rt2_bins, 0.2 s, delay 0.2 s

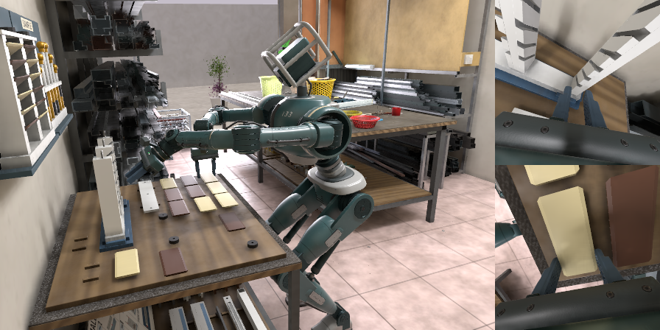R 384 -202 31, -1 0 -100, 100 -1 -1, 57. L 698 4 129, 81 -10 -58, 8 -96 28, 22. Base. Camera 704 1266 532, -31 -90 -30, -94 34 -3

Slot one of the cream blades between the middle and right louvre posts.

0 128 128 128 128 128 128 151 117 142 128 80 147 147 204 128 128 128
